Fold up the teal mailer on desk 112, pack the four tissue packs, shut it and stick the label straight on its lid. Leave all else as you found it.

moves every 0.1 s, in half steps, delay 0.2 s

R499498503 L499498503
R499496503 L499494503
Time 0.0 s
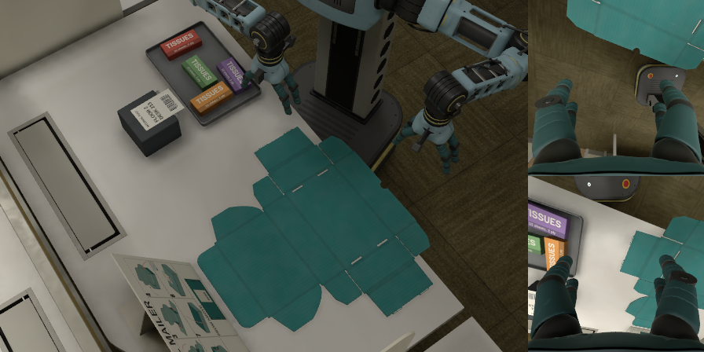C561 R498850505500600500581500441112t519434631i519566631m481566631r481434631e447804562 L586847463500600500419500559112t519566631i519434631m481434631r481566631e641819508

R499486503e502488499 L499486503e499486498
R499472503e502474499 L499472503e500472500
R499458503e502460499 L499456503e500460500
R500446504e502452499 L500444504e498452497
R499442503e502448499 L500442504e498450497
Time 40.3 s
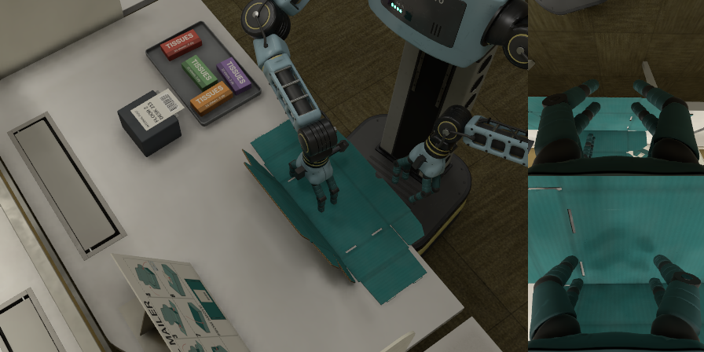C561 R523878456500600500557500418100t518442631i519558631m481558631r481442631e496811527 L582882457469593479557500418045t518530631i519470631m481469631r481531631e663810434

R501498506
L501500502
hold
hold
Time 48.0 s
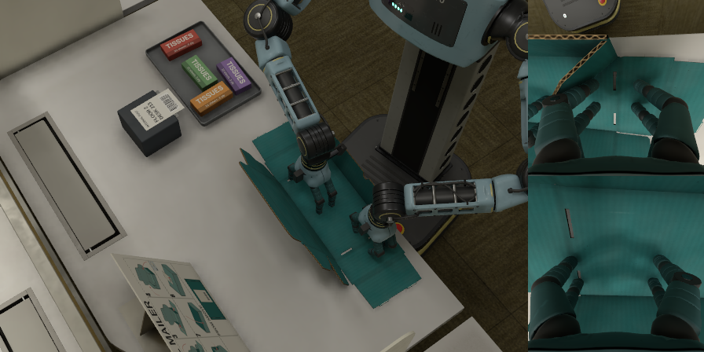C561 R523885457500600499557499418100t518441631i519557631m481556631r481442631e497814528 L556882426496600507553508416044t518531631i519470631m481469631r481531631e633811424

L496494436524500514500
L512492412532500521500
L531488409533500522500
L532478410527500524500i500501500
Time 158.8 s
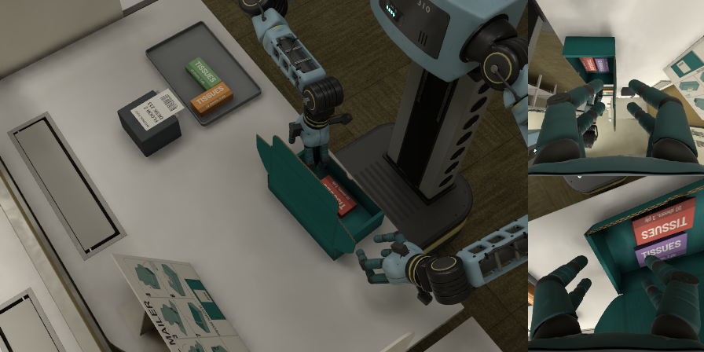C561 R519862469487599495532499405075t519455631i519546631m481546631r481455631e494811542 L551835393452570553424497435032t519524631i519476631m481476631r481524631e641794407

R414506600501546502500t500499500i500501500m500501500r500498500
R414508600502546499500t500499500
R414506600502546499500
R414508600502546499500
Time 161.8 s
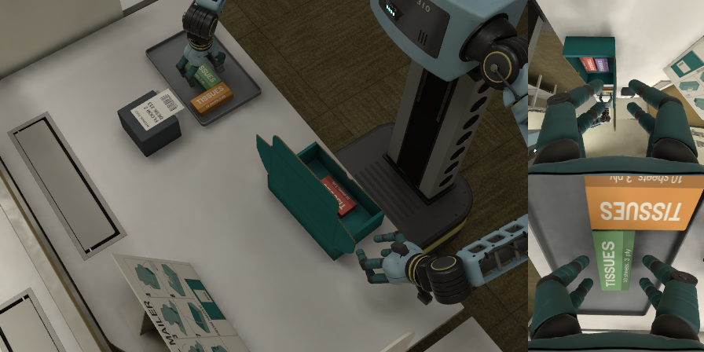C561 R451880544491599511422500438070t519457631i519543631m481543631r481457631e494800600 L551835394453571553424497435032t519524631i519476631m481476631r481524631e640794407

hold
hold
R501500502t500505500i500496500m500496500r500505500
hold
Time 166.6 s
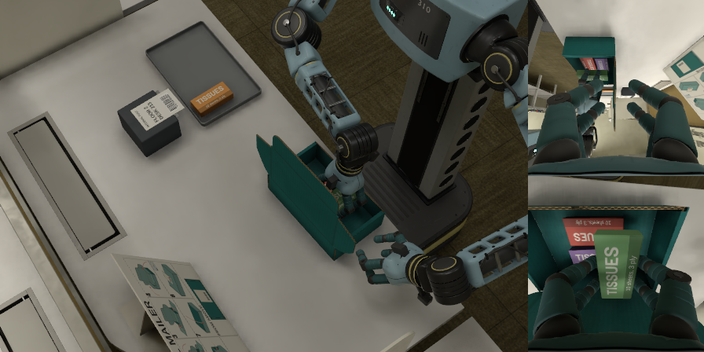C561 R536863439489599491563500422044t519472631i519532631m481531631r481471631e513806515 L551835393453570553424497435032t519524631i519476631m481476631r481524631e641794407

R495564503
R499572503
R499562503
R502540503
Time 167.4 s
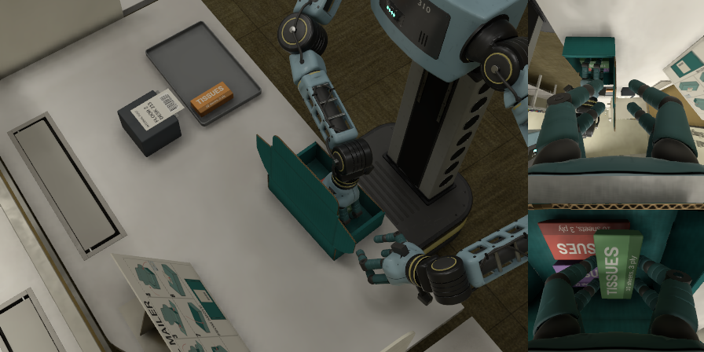C561 R535878439489599491563500422044t519472631i519532631m481531631r481471631e516811516 L551835393453571553424497435032t519524631i519476631m481476631r481524631e641794407

hold
Rt500504499i500494499m500493499r500507499
R499498503t500501500i500501500m500501500r500501500
Rt500498500i500502500m500502500r500498500
R499496503t500496500i500504500m500504500r500496500
Rt500488500i500509500m500509500r500489500
R501488502t500486500i500512500m500512500r500487500
R501452502t500490500i500506500m500507500r500490500
R497418506t500496500r500495500
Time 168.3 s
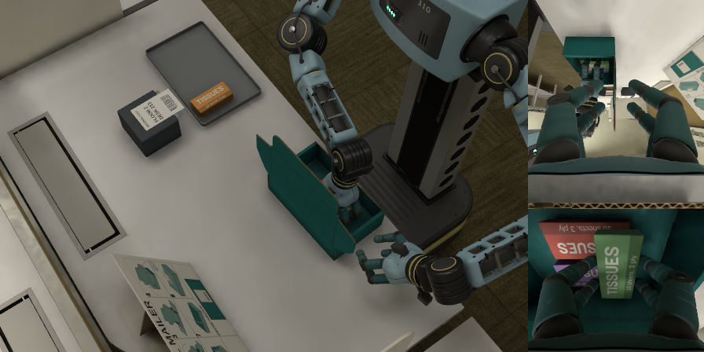C561 R535878439489599491563500422055t519466631i519537631m481536631r481466631e516811516 L551835393453570553424497435032t519524631i519476631m481476631r481524631e641794407

R481416527e452470516
R459436553e437482538
R438464577e426494563
R426482593502502499500
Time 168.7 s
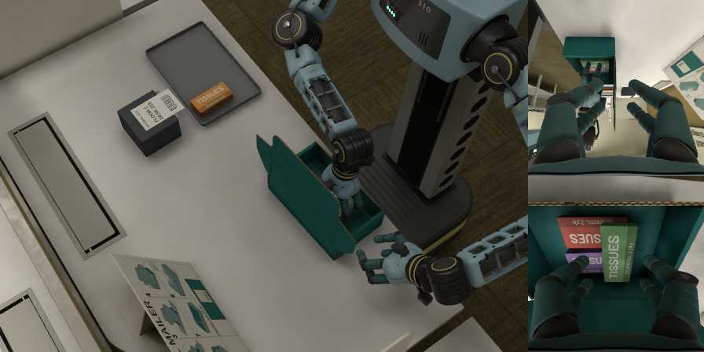C561 R534867440489599491563500422071t519457631i519544631m481543631r481457631e512808517 L551835393452570553424497435032t519524631i519476631m481476631r481524631e641794407

R420490598
R420494601
R420496601
R418500602
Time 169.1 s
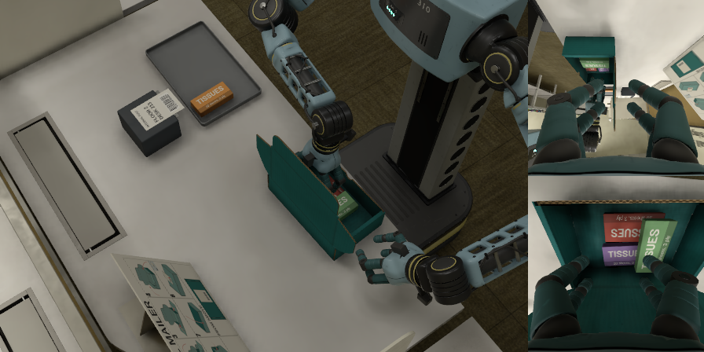C561 R522862454489599491562499422071t519457631i519544631m481543631r481457631e498808530 L551835393452570553424497435032t519524631i519476631m481476631r481524631e641794407

R418504602
R418506602
R419508599
R419508599
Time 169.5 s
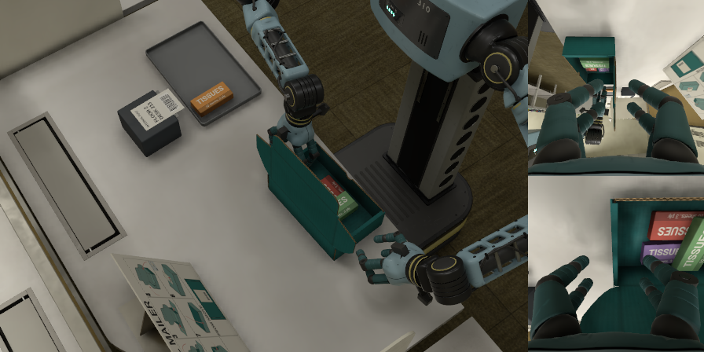C561 R508862471489599491562500422071t519457631i519544631m481543631r481457631e489807549 L551835393452570553424497435032t519524631i519476631m481476631r481524631e641794407

R418510598e488472604
R415510597500502500500
R414512595
R413516593
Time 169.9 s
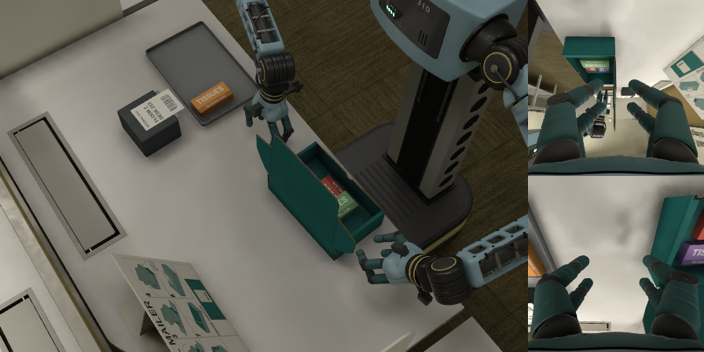C561 R494864488489599491562500422071t519457631i519544631m481543631r481457631e485804569 L551835393452570553424497435032t519524631i519476631m481476631r481524631e641794407

R414516591
R414516591
R412516592
R415518590501502502500
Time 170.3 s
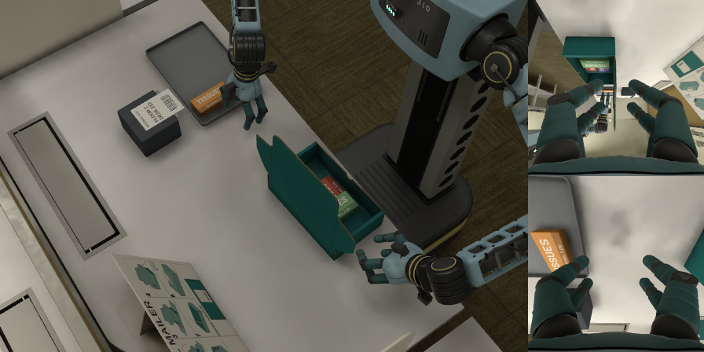C561 R478866504489599491562499421071t519457631i519544631m481543631r481457631e486799585 L551835393452570553424497435032t519524631i519476631m481476631r481524631e641794407

R426534577
R444548560
R467542535
R487522517
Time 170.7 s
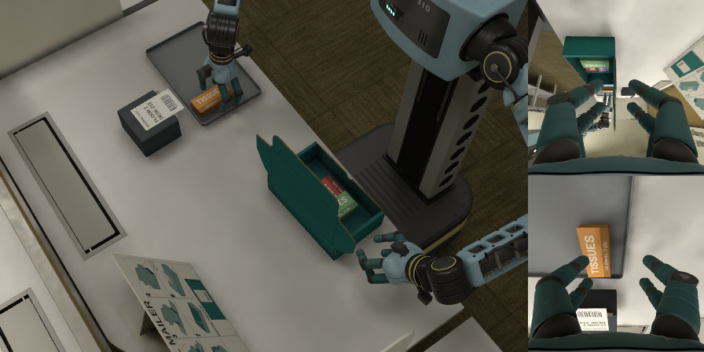C561 R465869518489599491561499421071t519457631i519544631m481543631r481457631e489795596 L551835393453570553424497435032t519524631i519476631m481476631r481524631e640794407

hold
hold
hold
R500504504
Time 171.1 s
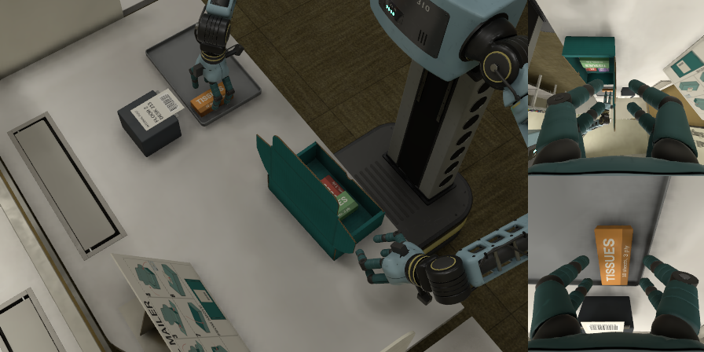C561 R459876524489599491561500421071t519457631i519544631m481543631r481457631e490796597 L551835393453571553424497435032t519524631i519476631m481476631r481524631e640794407

R500512504500502500500
R500520504
R502526503
R502530503
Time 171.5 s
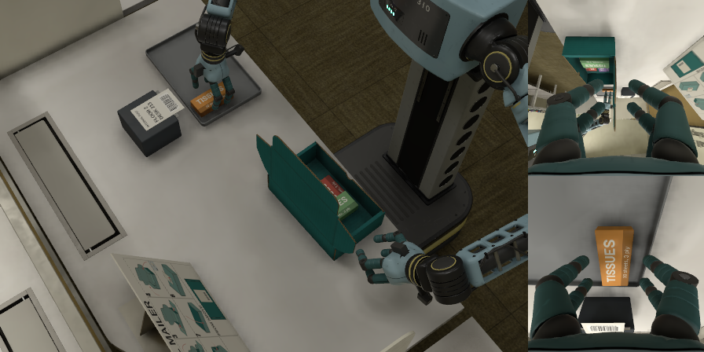C561 R459876524489599491561500421071t519457631i519544631m481543631r481457631e490796597 L551835393453571553424497435032t519524631i519476631m481476631r481524631e640794407

R501530502
R501520502
hold
R501502502
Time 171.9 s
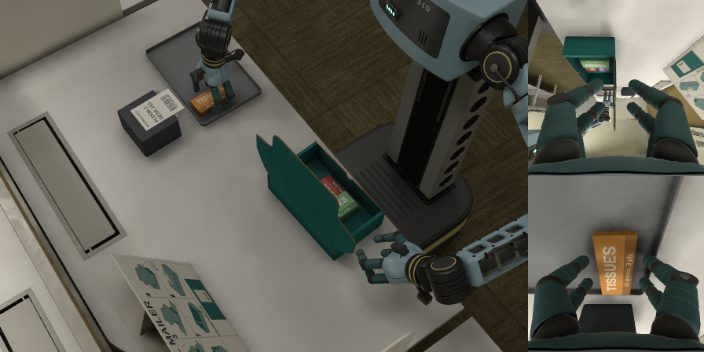C561 R459881525489599492560500420071t519457631i519544631m481543631r481457631e491798596 L551835393453571553424497435032t519524631i519476631m481476631r481524631e640794407

hold
hold
R501500502t500505500i500495500m500496500r500505500
R501502502
Rt500505500i500495500m500496500
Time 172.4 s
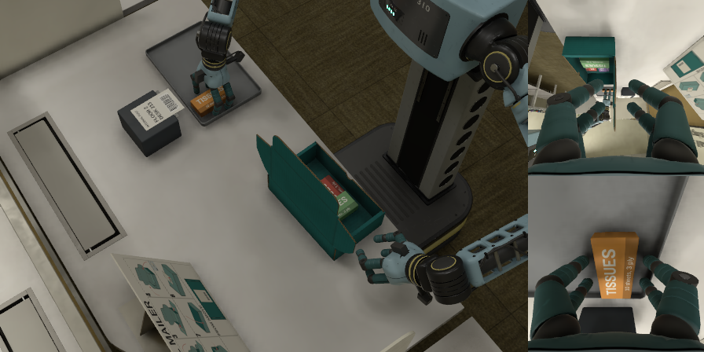C561 R459883525489599491560500420070t519457631i519543631m481543631r481457631e491799595 L551835393453571553424497435032t519524631i519476631m481476631r481524631e640794407

R501502502t500505500i500495500m500495500r500505500
Rt500505500i500495500r500505500
R501502502t500505500i500495500m500495500r500505500
Rt500505500i500495500m500495500r500505500
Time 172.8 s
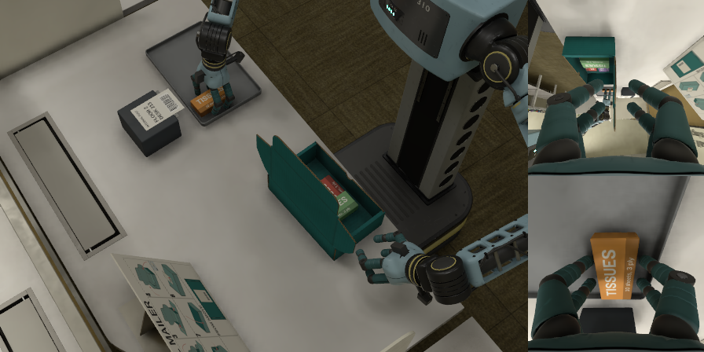C561 R459883525489599491560500420058t519464631i519537631m481538631r481463631e491799595 L551835393453571553424497435032t519524631i519476631m481476631r481524631e640794407

R501498502t500505500i500495500m500495500r500505500
Rt500505500i500495500m500495500r500505500
R503490501t500501500i500495500m500495500r500505500
R509458495t500501500i500498500m500498500r500502500
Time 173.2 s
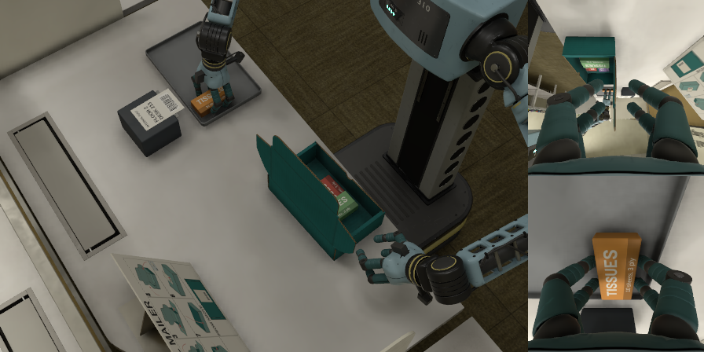C561 R459883525489599491560500420048t519469631i519533631m481533631r481468631e491799595 L551835393453571553424497435032t519524631i519476631m481476631r481524631e640794407

R519426485t500505499i500493499m500493499r500507499
R543422459t500509498i500488497m500488497r500512497e488480491
R570438433t500510498i500486497m500486497r500515497
R588456415500498500500i500486497
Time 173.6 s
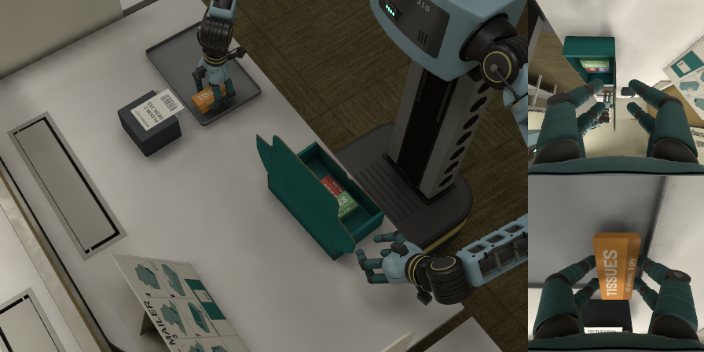C561 R460877523489599491560500420047t519469631i519532631m481532632r481469632e490797596 L550835394453571553424497435032t519524631i519476631m481476631r481524631e640794407

R594464410r500513497
R595464409
R596464410
R597462412499498498500
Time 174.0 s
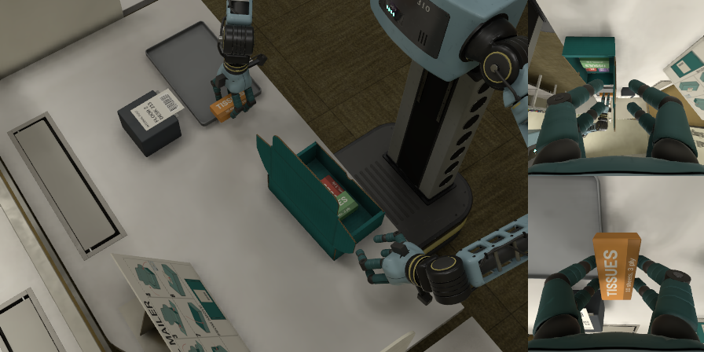C561 R476867508488599492561500421044t519471631i519531631m481531631r481470631e487798590 L551835393453571553424497435032t519524631i519476631m481476631r481524631e640794407

R597462415e489516405
R597460415
R597464415
R591480409
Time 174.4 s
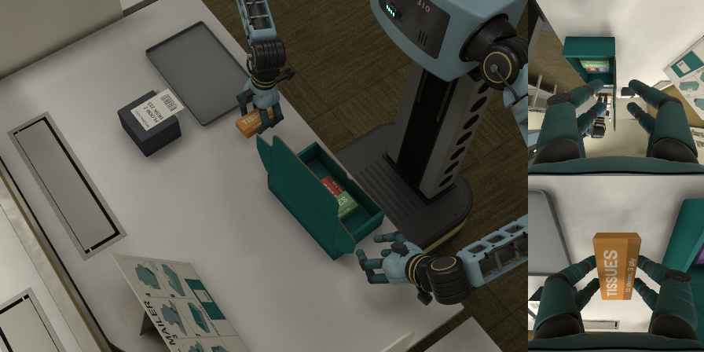C561 R492861492489599491562500421044t519471631i519531631m481531631r481470631e485802575 L551835393453571553424497435032t519524631i519476631m481476631r481524631e640794407

R584502401500498500500
R578518395
R577524394
R577524394
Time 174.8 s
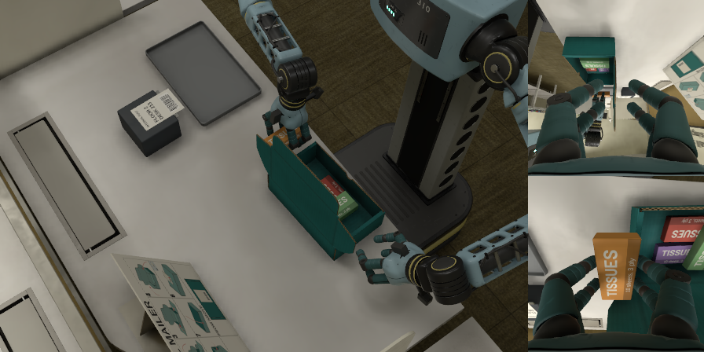C561 R508858476489599492562501421044t519471631i519531631m481531631r481470631e487805555 L551835393453571553424497435032t519524631i519476631m481476631r481524631e641794407

R574524400
R551516432497498499500
R527508466
hold
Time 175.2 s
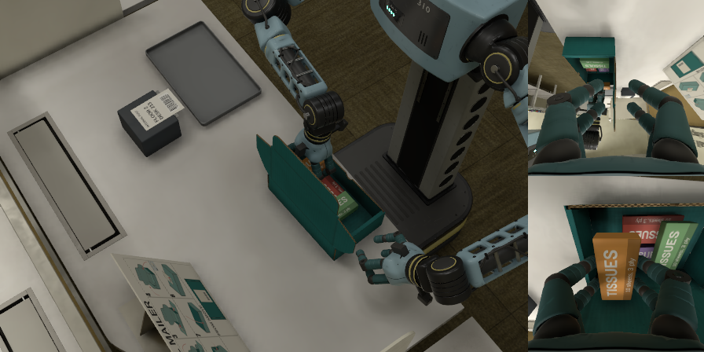C561 R520862459489599493562501422044t519471631i519531631m481531631r481470631e496808534 L551835393453571553424497435032t519524631i519476631m481476631r481524631e641794407

hold
hold
hold
hold
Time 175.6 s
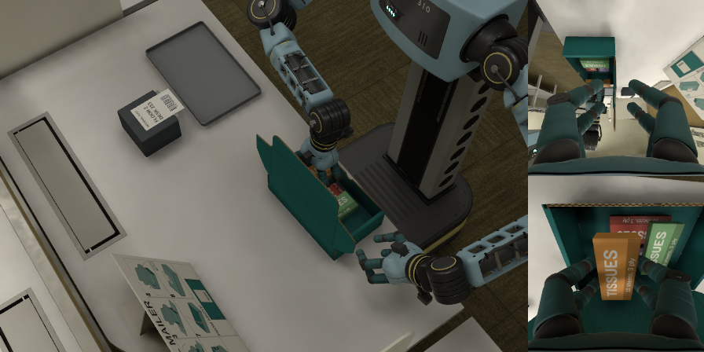C561 R523863454489599492563500422044t519471631i519531631m481531631r481470631e499808530 L551835393453571553424497435032t519524631i519476631m481476631r481524631e641794407

R499526503
R499552505
R499566505
R500562504e510516501
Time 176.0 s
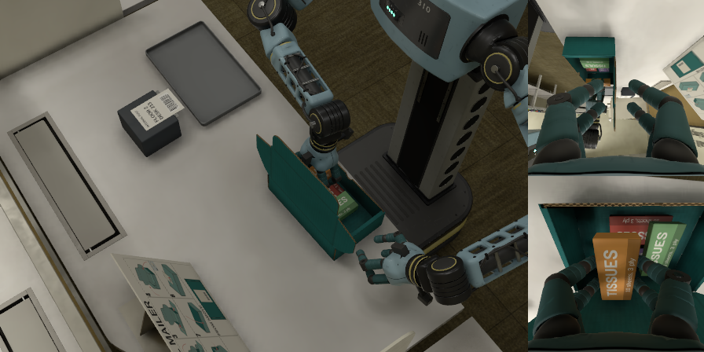C561 R523864454489599491563500422044t519471631i519531631m481531631r481470631e499809530 L551835393453570553424497435032t519524631i519476631m481476631r481524631e641794407

R500548504
R502534503
R499520503
hold
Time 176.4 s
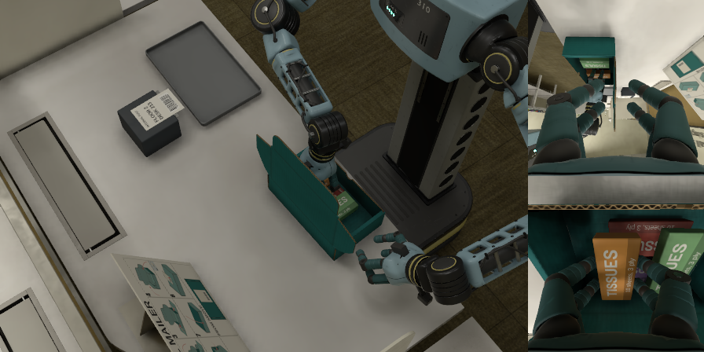C561 R523875455489599492563500422044t519471631i519531631m481531631r481470631e501812530 L551835393453571553424497435032t519524631i519476631m481476631r481524631e641794407

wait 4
R500500504
hold
hold
hold
